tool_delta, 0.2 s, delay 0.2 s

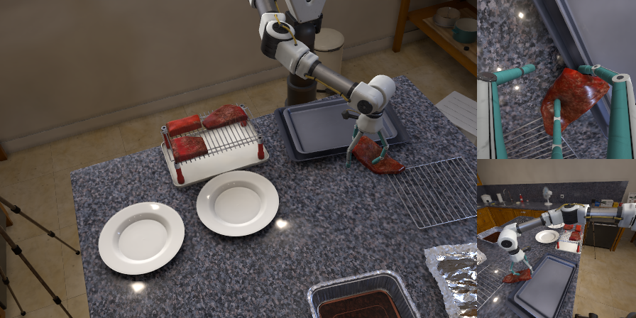R 329 1238 1138, -10 99 -2, 76 9 65, 93, tips 0 -55 199, 45 29 200, -43 27 199. Base. Camera 1258, -5 73 68, 100 7 0

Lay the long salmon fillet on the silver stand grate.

R509501517501506507546t500495500i527515496m470511500 B500500500
